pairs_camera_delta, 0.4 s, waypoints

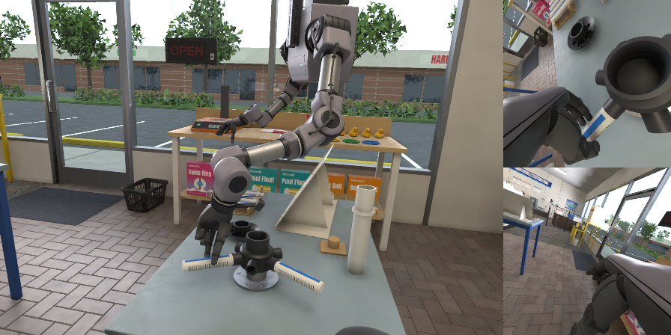R -151 -172 1814, -41 90 17, -74 -43 52, 96, tips 15 -12 123, 26 105 124, 5 106 125, -16 106 122, -40 102 103. L -98 230 805, -20 95 -23, 28 -17 -94, 35, tips 15 -22 124, 23 -71 125, 5 -71 125, -11 -40 64, -27 -38 58. Base. Camera 497, 4 -97 -25

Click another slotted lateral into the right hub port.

R: position x=+0 y=+0 z=+0 | L: position x=+17 y=-49 z=+29 rotation rx=+0.2 ry=+1.9 rz=+0.8 grip=-1 thumb thumb_x=+0 thumb_y=-1 thumb_z=+0 index index_x=+0 index_y=+1 index_z=+0 middle middle_x=+0 middle_y=+0 middle_z=+0 ring ring_x=+0 ring_y=+0 ring_z=+2 little little_x=+0 little_y=+0 little_z=+2
